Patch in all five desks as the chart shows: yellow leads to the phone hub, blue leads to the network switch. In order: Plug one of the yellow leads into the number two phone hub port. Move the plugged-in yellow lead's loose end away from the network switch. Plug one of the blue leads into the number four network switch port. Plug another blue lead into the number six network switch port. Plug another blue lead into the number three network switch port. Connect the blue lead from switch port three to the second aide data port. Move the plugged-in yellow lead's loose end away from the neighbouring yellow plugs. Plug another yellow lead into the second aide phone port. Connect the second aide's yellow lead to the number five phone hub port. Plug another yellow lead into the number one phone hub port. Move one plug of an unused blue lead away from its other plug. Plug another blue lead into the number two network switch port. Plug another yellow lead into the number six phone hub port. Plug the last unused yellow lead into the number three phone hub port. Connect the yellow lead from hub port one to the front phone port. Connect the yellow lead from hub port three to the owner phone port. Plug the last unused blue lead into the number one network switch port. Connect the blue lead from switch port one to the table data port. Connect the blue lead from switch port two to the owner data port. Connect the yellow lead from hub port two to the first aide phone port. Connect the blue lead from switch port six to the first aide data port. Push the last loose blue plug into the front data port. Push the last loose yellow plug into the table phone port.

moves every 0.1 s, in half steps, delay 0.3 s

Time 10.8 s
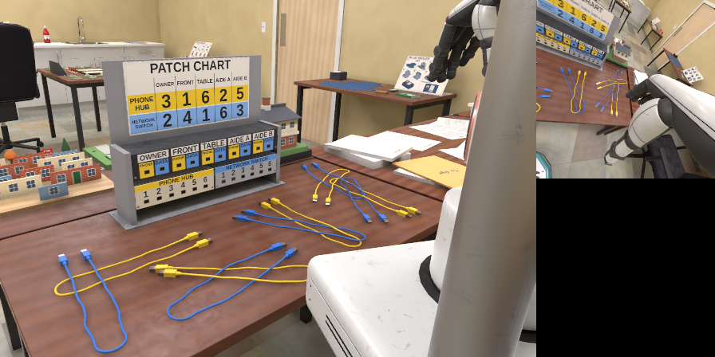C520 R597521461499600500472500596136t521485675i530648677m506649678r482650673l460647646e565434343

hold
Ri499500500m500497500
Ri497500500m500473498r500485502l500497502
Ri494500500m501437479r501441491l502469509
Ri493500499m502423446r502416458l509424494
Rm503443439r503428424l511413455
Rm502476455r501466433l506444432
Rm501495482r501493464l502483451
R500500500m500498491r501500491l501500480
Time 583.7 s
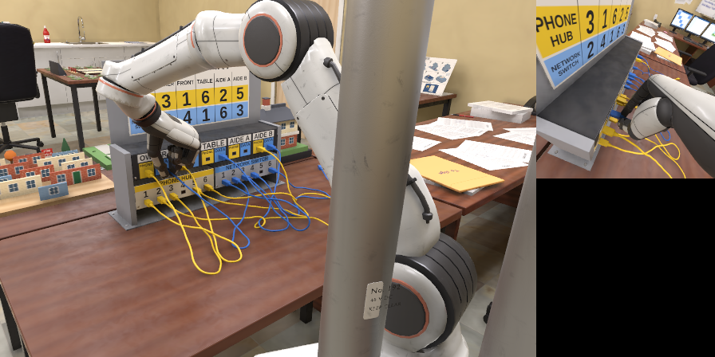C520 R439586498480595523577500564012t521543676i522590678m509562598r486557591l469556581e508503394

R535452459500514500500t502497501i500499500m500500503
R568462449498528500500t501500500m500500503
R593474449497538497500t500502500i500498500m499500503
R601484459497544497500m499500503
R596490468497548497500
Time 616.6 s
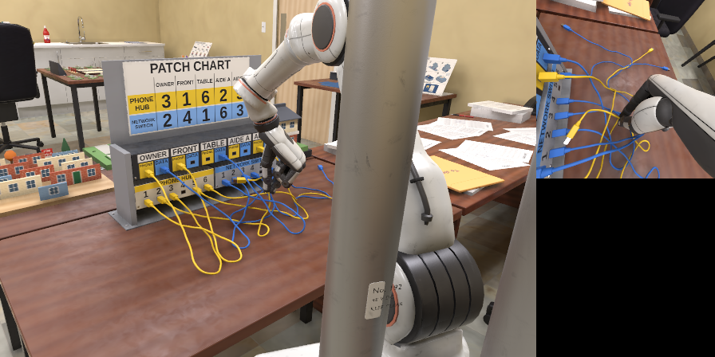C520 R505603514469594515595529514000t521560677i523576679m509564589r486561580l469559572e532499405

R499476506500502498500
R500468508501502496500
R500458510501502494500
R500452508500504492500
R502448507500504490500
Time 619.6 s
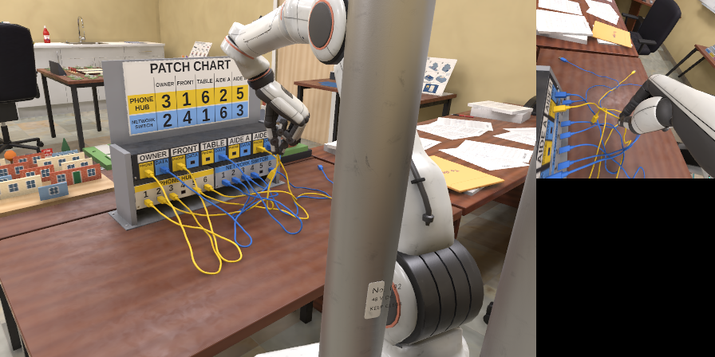C520 R510576515484597519599515508000t521560677i523576679m509564589r486561580l469559572e531498402

R540498465499530498500
R537500466499542496500
R531502473499546496500
R526506478497548495500
R524508479495548495500
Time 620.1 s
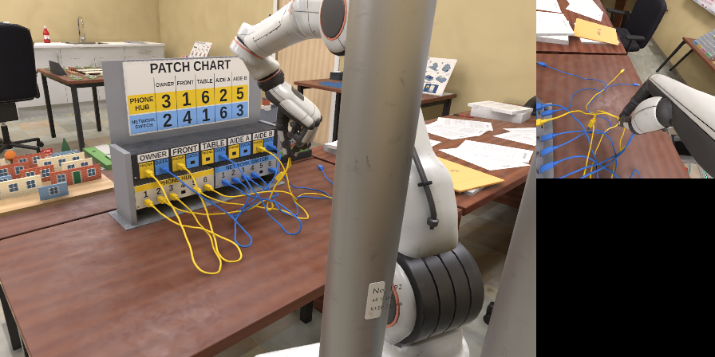C520 R520576507489597522598514488000t521560677i523575679m509564589r486561580l469559572e533495398

R523510481495548495500
R523512483497548495500
R522512485497550495500
R522512487495548495500
R522514487495548497500
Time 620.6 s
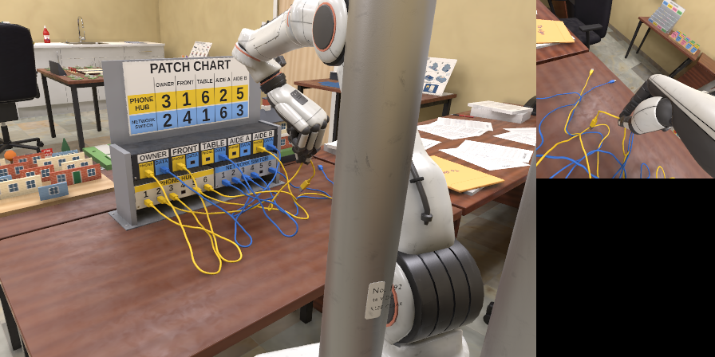C520 R527578501505598522581509442000t520560677i523575679m509564589r486561580l469559572e532500407

R524516487495548497500
R524518487497548497500
R524520487496548499500
R526520488494548499500
R528522488494546499500
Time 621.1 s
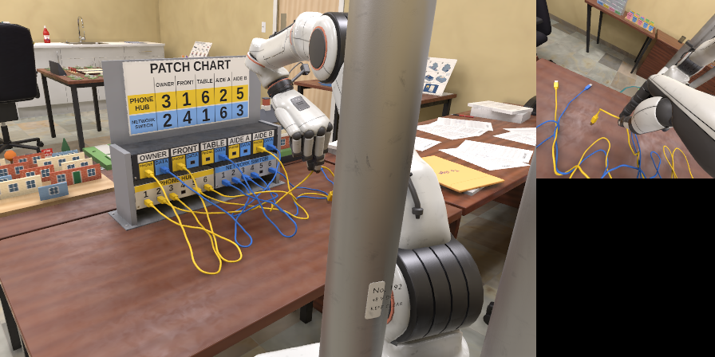C520 R533582498515598514551505414000t520560677i523575679m509564589r486561580l469559572e532508417

R528524486496542499500
R528520486498534500500
R524518485498520501500
R522518487498510501500
R513520491500504500500
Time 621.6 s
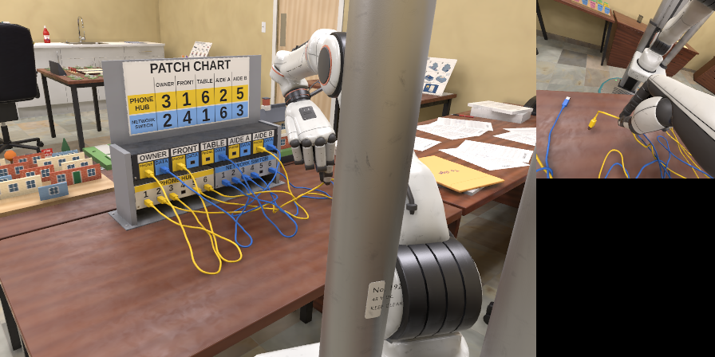C520 R540588494520598503512501401000t520560677i523575679m509564589r486561580l469559572e538514424

R503522497
R497524497
R492528498
R488530497
R484534498
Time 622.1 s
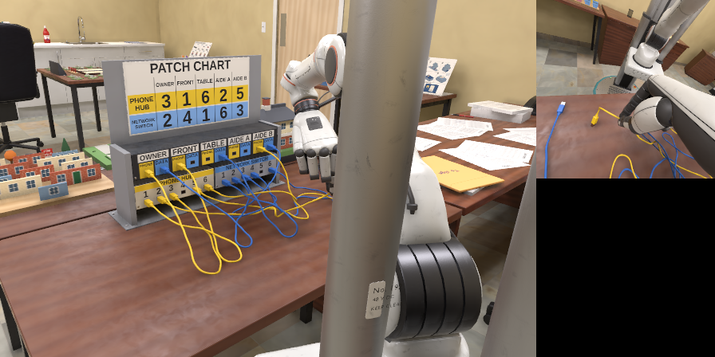C520 R542595493520598501507500400000t520560677i523575679m509564589r486561580l469559572e539514425

R480534497
R476532496
R476530496
R478528497
R482524498
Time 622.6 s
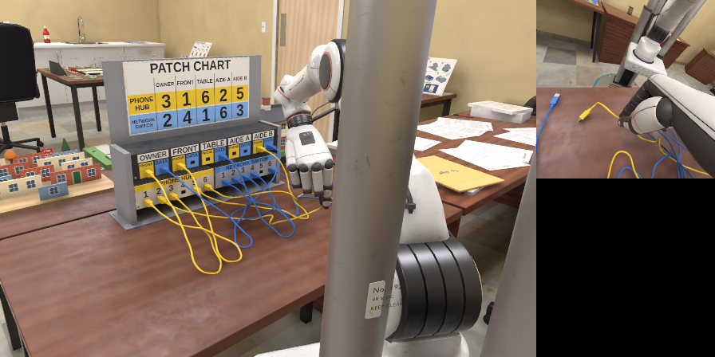C520 R537604492521598501508500400000t520560677i523575679m509564589r486561580l469559572e537517427

R486516497
R492508498
hold
hold
hold
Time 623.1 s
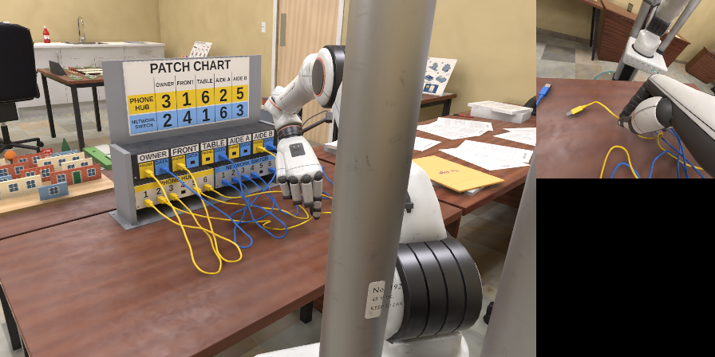C520 R533610492521598501508500400000t520560677i523575679m509564589r486561580l469559572e534519428

R502500499496500501500t503517494i504481493m500500501r500500501l500500501
R502504499492500500500t502500498i501498498m500500503r500499502l502497503
R502506499488500499500t501479500i499518500m500500510r500497509l502496507
R502506499488500499500t500476501i497519499m500498515r500498507l501497510
R502508499488500499500t500474500i497524499m500496508r500499505l500499509
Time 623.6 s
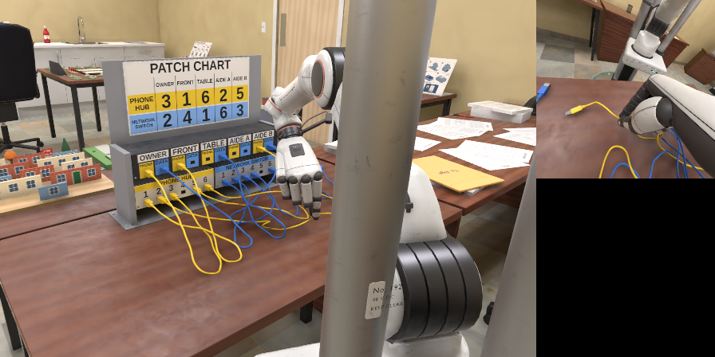C520 R533611492520598497508496400000t521559676i524576679m509564591r486560581l470557574e534521430

R500508498486500499500t500488499i499512499m500498505r500500503l500501505
R500506498486500499500t500495499i499506500m499500503r500500503l500500502
R502506500490500498500m499501503r500500503
R502504499r500500503
R501504496498500500500t500501500m500501501r500500503
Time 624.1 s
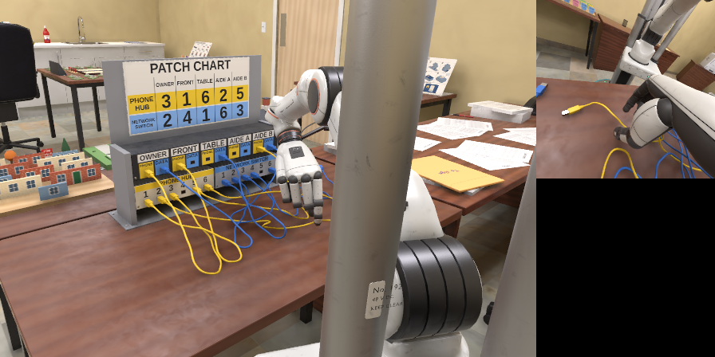C520 R533612491520597486508484402026t522533676i522600678m509561603r486558590l470556584e534530435

Rr500499502
R501500496
hold
hold
hold
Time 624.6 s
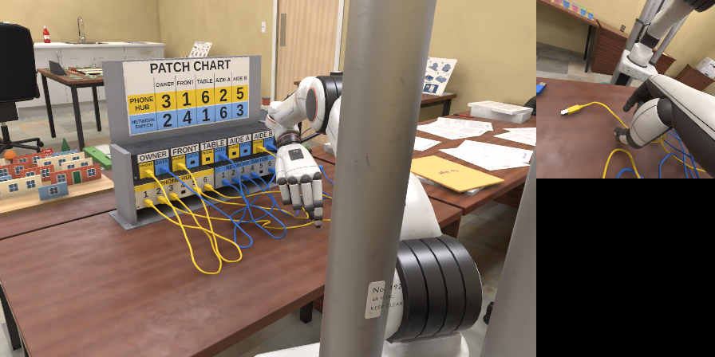C520 R533613491521596484507482402027t522533676i521601678m509562605r486557593l469555584e533532436

R504490499500498500500t500504500i500494500
R509482498500494500500t499510500i500489500
R515474498504488501500t500510500i501488500
R526472496506482501500t500510500i501487500
R540474496508472502500t500509500i501488500
R555482495510464500500t500509501i500494500
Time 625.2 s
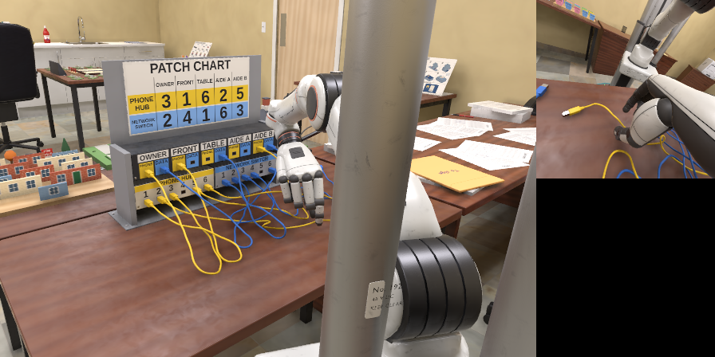C520 R534611491521597485511482402017t521539676i522594678m509562606r486557593l469555584e534529435

R557490496512460503500t500499500i500497499
R555494495513458505500t500502499i500495499m500500497r500500498l501501498
R555496495513456505500t500503500i500499500m500500499r500500501l501500500
R555496495511456505500t500505499i500498499m500500499r500500499l501500500
R555498495511458507500t500504499i500499499m500500497r500501497l500500498
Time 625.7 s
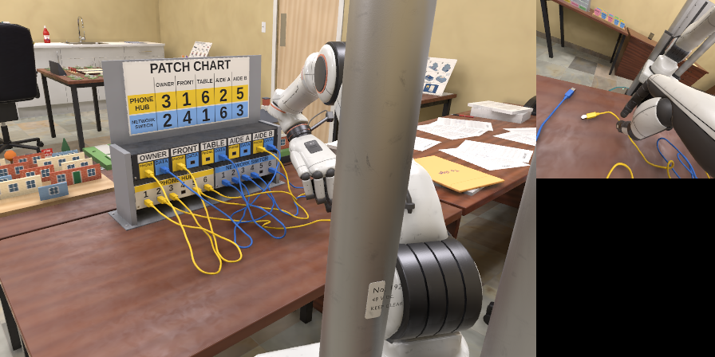C520 R547607491521598501541492409001t521549677i523581678m509562606r486557593l469555584e537512422

R557500496511458507500t499500500i500501500m500500501r500500501l500500501
R561502496509456506500t500502500i500499500m500500499r499500500l500500499
R559508496508458508500m500500498r499500498l500501498
R555520495506462508500m500500495r500500496l501501497
R548530496506466508500t500498501i500502501m500500503r500500502l500500502
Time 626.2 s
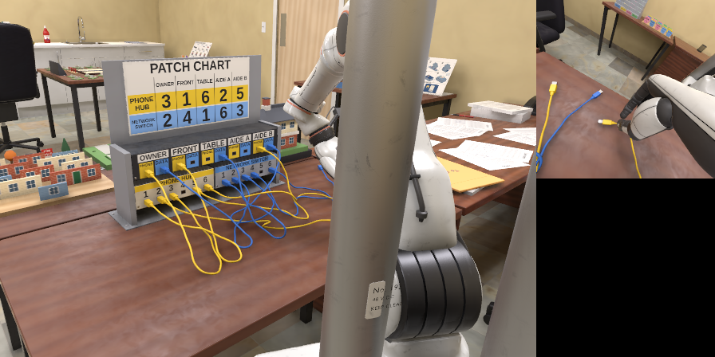C520 R562607491510598518575504433000t521553676i523579677m509562604r486557592l470555583e543498406

R530534497503476505500t500498501m500500503r500500503l500500503
R513532497502488500500r500500503
R502526499m500500502r500500501l501500501
R500518498r500500501
Rm500500501
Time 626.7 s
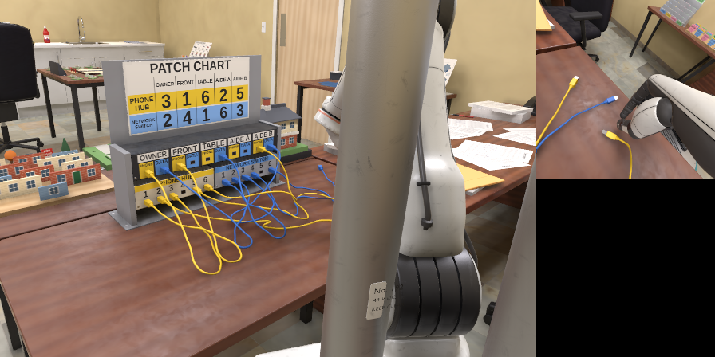C520 R573614491497597524590513459000t521553677i523579678m509562604r486557593l469556584e548494399

hold
hold
R499500506500502502500
R497500512501504504500
R495498511504504507500
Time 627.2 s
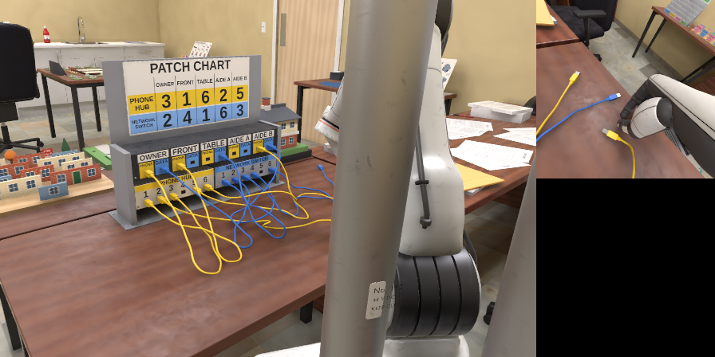C520 R573618491498597524591512460000t521553677i523579678m509562605r486557594l470556585e548495400

R495496505505502512500
R496496501510500519500
R499496498514500528500
R500496498515500531500
R500494500515498531500
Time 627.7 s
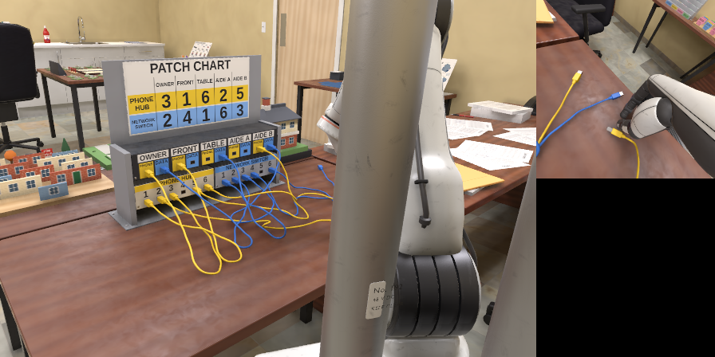C520 R571618494489595528588523458000t521553677i523579678m509562605r486557594l470556585e549494399

R496494501512498526500
R494496500509500521500
R491498504507500514500
R491500504504500507500
R489500503
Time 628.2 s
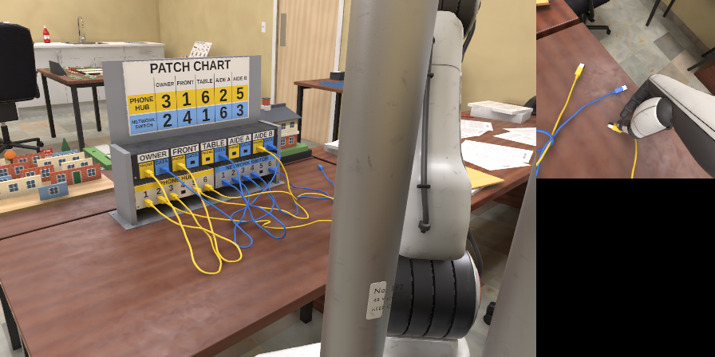C520 R568617495466585539579549463000t521553677i523579678m509562605r486557594l470556585e553491392

R489500503499500498500
R489500503497500495500
R489500503497500495500
R489500503497500495500
R489498503497500495500
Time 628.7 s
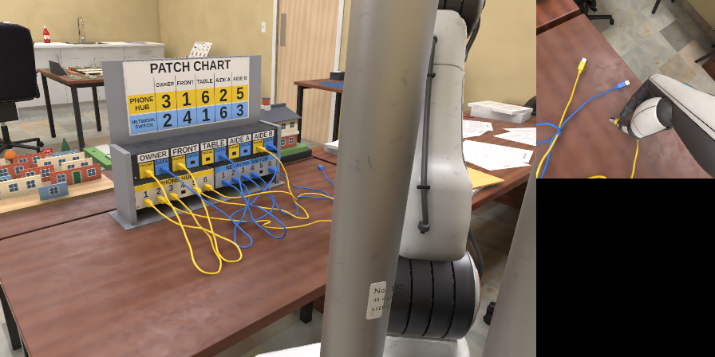C520 R565617497465585540578550463000t521553677i523579678m509562605r486557594l470556585e553491393

R493498502
hold
hold
hold
hold
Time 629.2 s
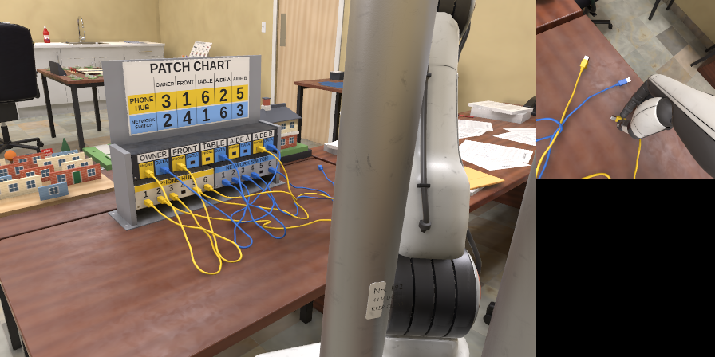C520 R563617498467586538580547462000t521553677i523579678m509562605r486557594l470556585e552492395

R502496499498496491500t500497500i499503500
R504494501494492484500t500496500i499504500
R506494500492490482500i499504500
R511498499494492484500
R506500500495492486500
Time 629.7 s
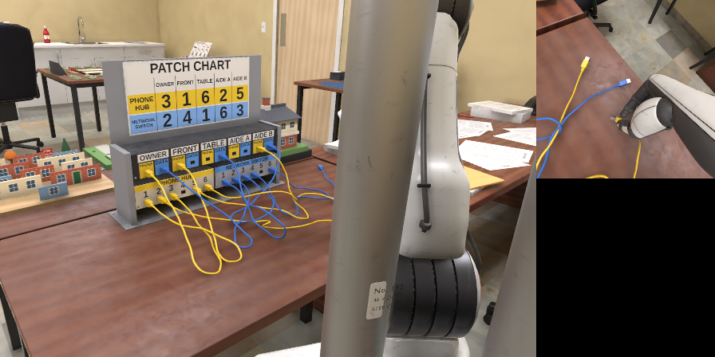C520 R564617497471589536584541464000t521551677i523581678m509562606r486557594l470556585e551492395

R500500502495492488500
R496500501498494493500
R493500502
R491500502
R491498502
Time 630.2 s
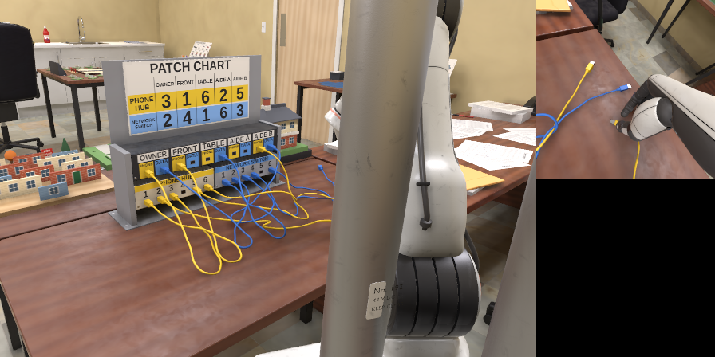C520 R565617497480594529590529469002t521549677i522583678m509562606r486557594l470556585e549493398

R491498502500500498500
R491498502
R491500502499500496500
R491498502498500493500
R489500501496500491500
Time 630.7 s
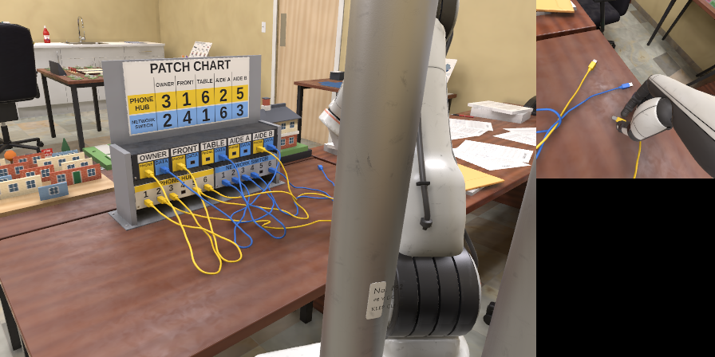C520 R563617498481594529591528469002t521549677i522583678m509562606r486557594l470556585e548494399

R489500501495500488500
R487500503496500484500
R489500503494500482500
R489504503493500480500
R491504502494500482500
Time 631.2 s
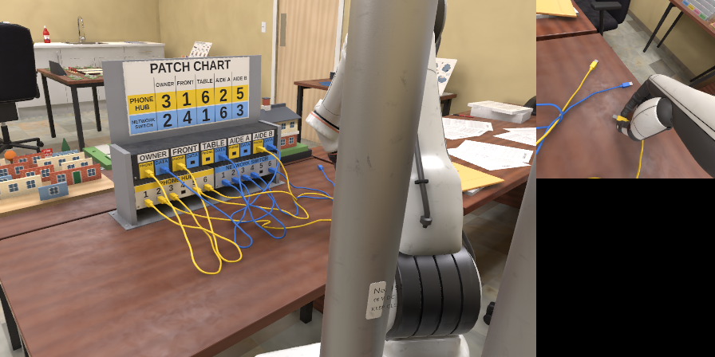C520 R561617499490596526593518468002t521549677i522583678m509562606r486557594l470556585e545496402

R494502500497500489500
hold
hold
hold
R503492497504494509500
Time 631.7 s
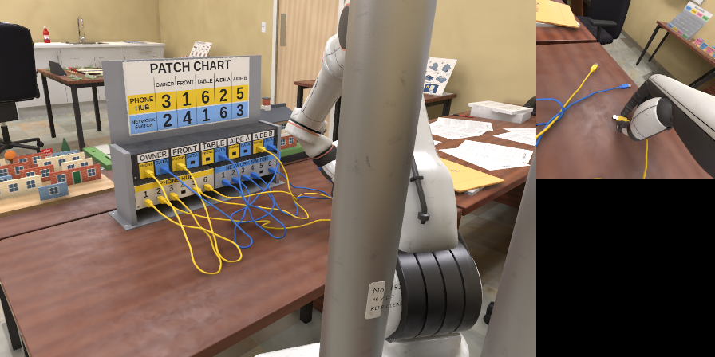C520 R559618500503598521594504467002t521549677i522583678m509562606r486557594l470556585e541499408

R507488496508490518500
R512486493507486522500
R516488494505482522500
R520492495504484517500
R517496496503486511500
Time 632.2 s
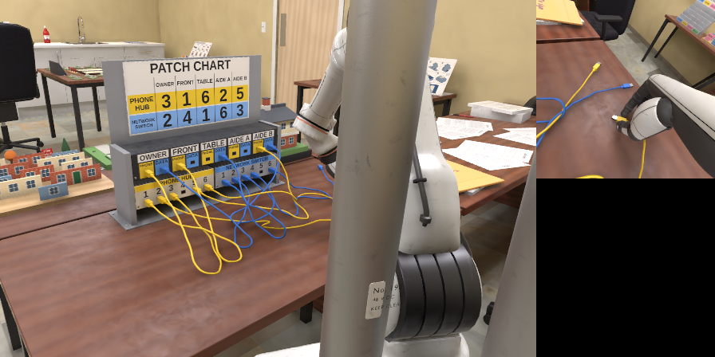C520 R560616499488596525595518476002t521549677i522583678m509562606r486557594l470556585e545495401

R509498496
hold
R500498498
hold
hold
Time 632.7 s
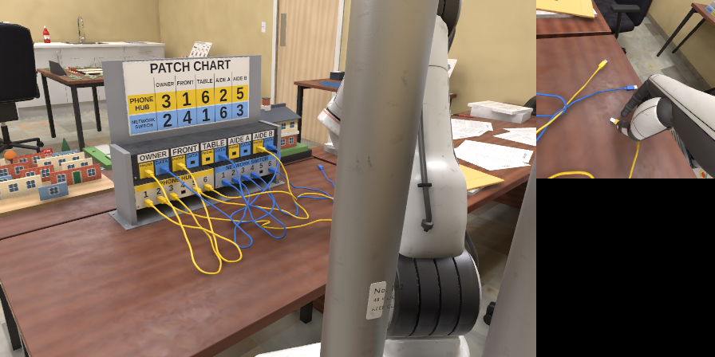C520 R563616499479595525596525484002t521549677i522583678m509562606r486557594l470556585e548493396

R500502500
R500504500
R500504498
R500504498
R500504498
R500504498
R500504498
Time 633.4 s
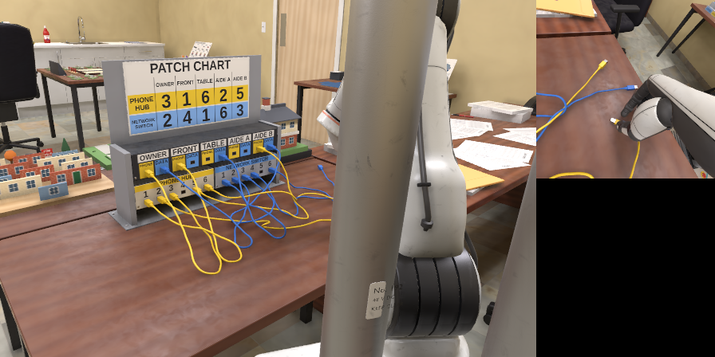C520 R563617499480595525596525484002t521549677i522583678m509562606r486557594l470556585e548493397

R500504498
R500498498
hold
hold
hold
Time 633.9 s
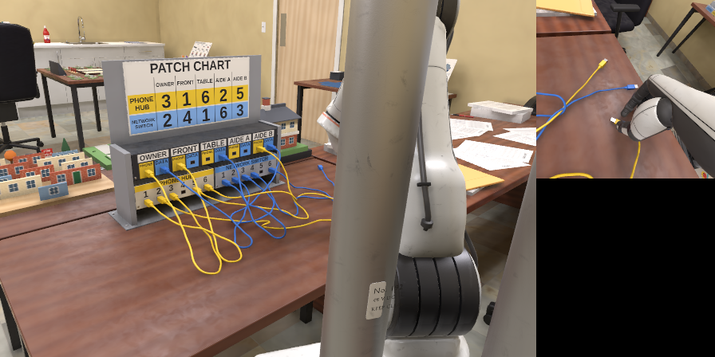C520 R563617499479595525596525484002t522549677i522583678m509562606r486557594l470556585e548493397

hold
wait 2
R498502500
R496502499t499499499
R494500500499500498500
R492500500499500496500
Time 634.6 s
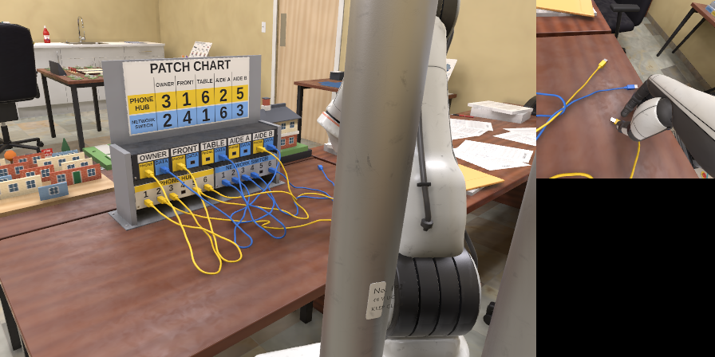C520 R562617499480595525596525484002t522549677i522583678m509562606r486557594l470556585e548493397

R492502500500500494500
R492500500498500491500t500500501
R490500500499500489500
R490502500499500489500
R492502500499500489500
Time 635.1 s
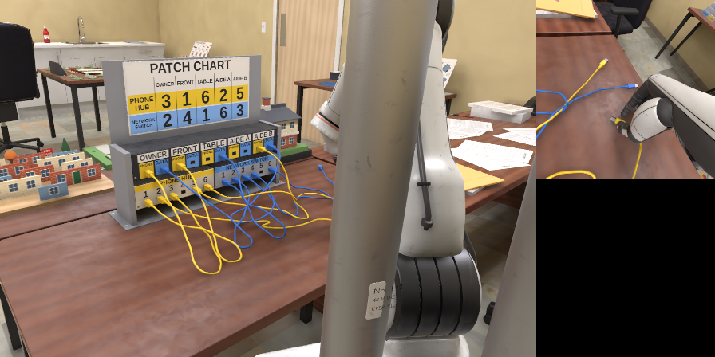C520 R561618499484596524597520484003t521548676i522583678m509562606r486557594l470556585e546494399

R491502502499500489500t499501500
R494502500498500491500
R496500499500500494500
hold
Rt500501500
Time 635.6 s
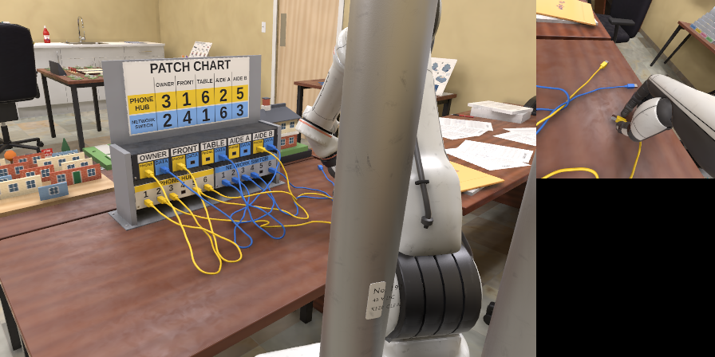C520 R559618499493597522598510484003t521548677i522583678m509562606r486557594l470556585e543496402

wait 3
R500500498i500501500
hold
hold
R499500498498498493500t500501499
R497500497497496487500
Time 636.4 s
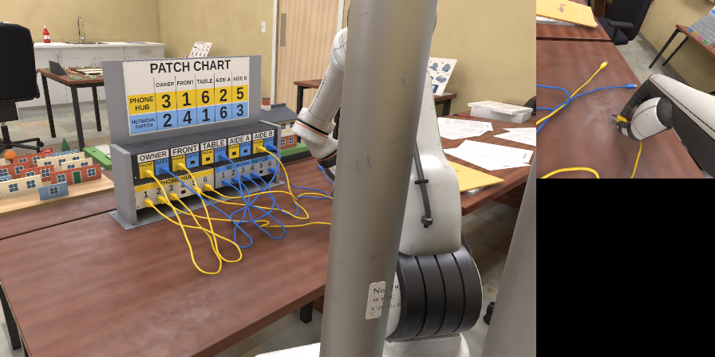C520 R558618499495597523598509484003t521549677i522584678m509562606r486557594l470556585e543496402

R492500498498494483500
R492500498499494481500
R494500499499494481500i500499500
R496502499498496485500t500502499i500497499m500500499r500500499
R496502499500498492500m500500496r500500496l500500497
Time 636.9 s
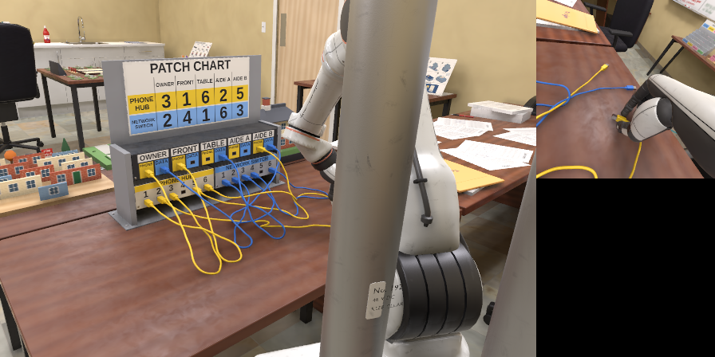C520 R558618499507598520599496488003t521549676i522584678m509562606r486557594l470556585e540497404

Rm500499495l500500496
Rm500500495r500500496
R502500500m500500495r500501496l501501497
Rt501504500i501496499
Ri501495499l500501498
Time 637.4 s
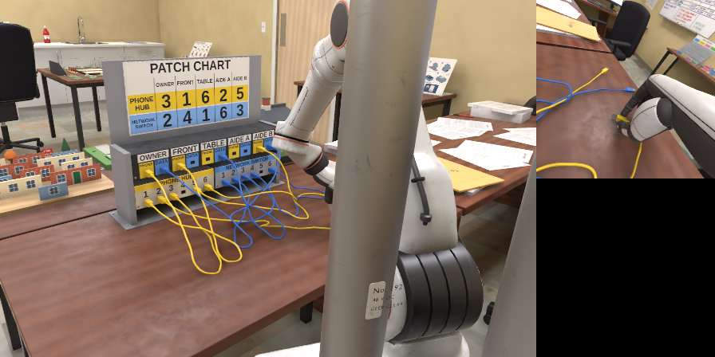C520 R557618499512597520599490489002t521550676i522584678m509562600r486557589l470556581e538498405

Rt501505499l500500499
R500502500
Rt501505499i500495499
hold
R502502499
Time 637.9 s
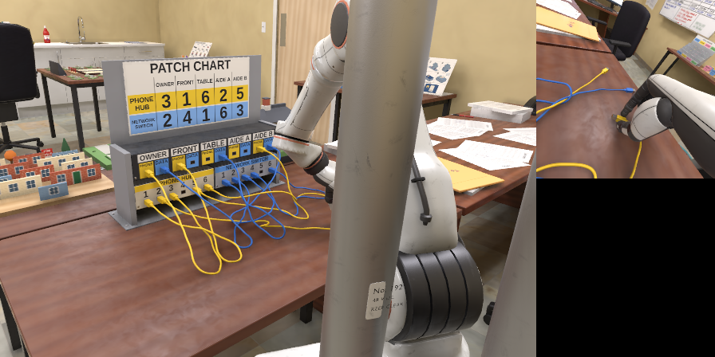C520 R557618499512597520599490489001t521550676i523583678m509562598r486558587l469557578e538498405

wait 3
R500500500m500500501r500500501l501500501
Rm500500502
Rr500500502l501499502
hold
Rm500500501
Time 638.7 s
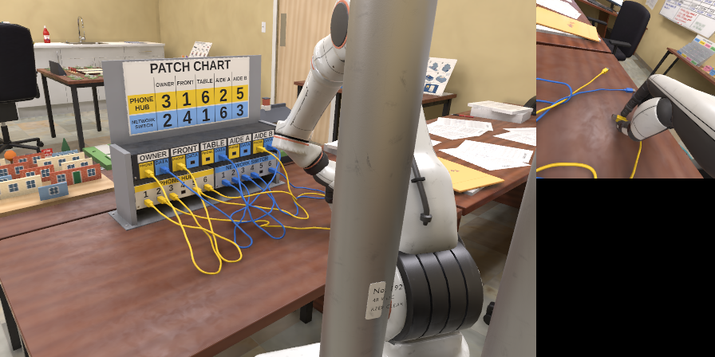C520 R557618499512597520599490489001t521550676i522583678m509562599r486558588l470557579e538498405

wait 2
R502500499500498502500t500502499i500497499
R502498499500498506500t499500500i500499500
R502500499501496511500t500499500i500501500
R502500499501494513500
R501500496501494511500
R499500498500494506500m500500499
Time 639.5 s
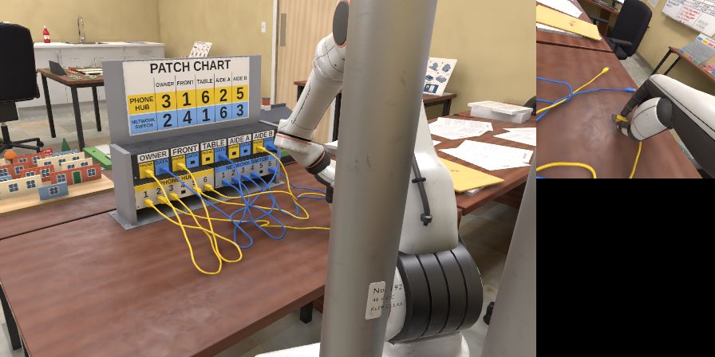C520 R557618499506598521600496492003t521549676i522584678m509562600r486558589l470556580e539497404

R496500499501496504500
R496500499500498502500
hold
hold
hold
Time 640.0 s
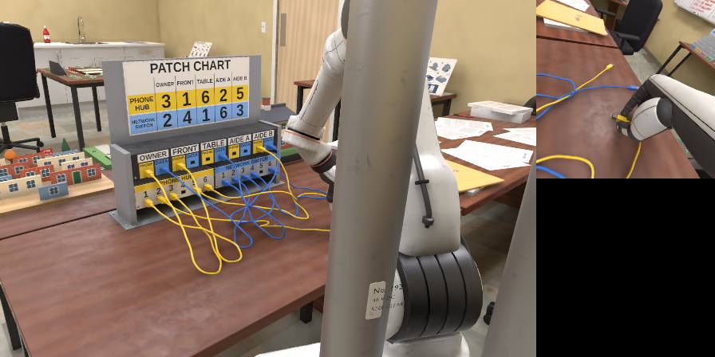C520 R556619499501598521600500496003t521549676i522585678m509563599r486558589l470556580e541496401

R500502498t500504500m499499506r500499505l500499504
hold
R500504498t500502499i500497499
R502508499t501506498i501491498m500500499r499501498l500501499
Rt501510497i502486496m501500495r500500496l501501496
Rt501513496i502486495r500500496
R500508498500496500500i502487496m500500495r500500496l501501496
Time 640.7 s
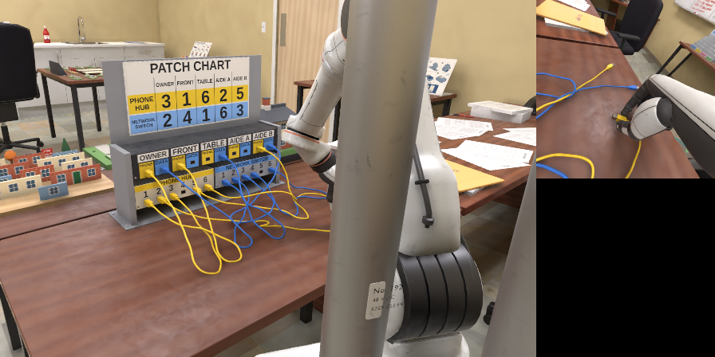C520 R556619499501598521600500496002t521550676i522585678m508561605r486557594l470555584e541496402

R500510498500494500500m500500495r500500496l501501496
R502512499t502513496r500500496
R502514499m500500496r500501496l500501497
R500514498m500500496r500501496l500501497
hold
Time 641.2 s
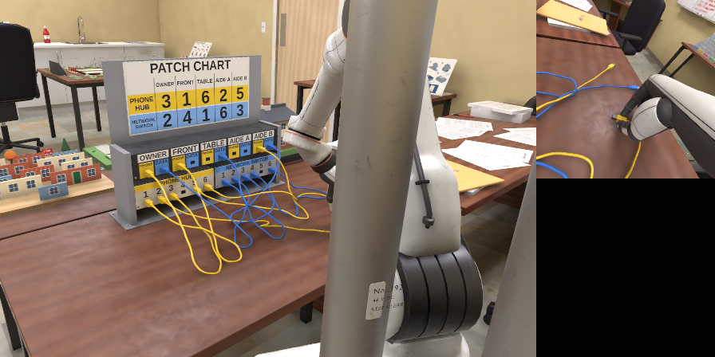C520 R556619499500598521600501498000t521550676i523581678m509562597r486557586l470557578e541495401

Rm500500496r499501497l500501497
hold
Rt502517495i503484494m500501497r499502498
R500504498t503529489i505473488m500501499r500502499
R500492498t504537484i507464483r500502499
